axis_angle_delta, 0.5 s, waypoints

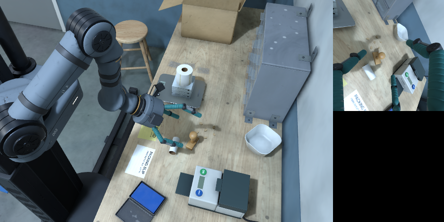R 523 184 131, 74 27 -62, 58 21 79, 128. Camera 604 -376 928, -17 60 -78, 96 26 0

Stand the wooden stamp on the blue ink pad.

position: 1.8 1.0 -4.5; gripper: 8.2
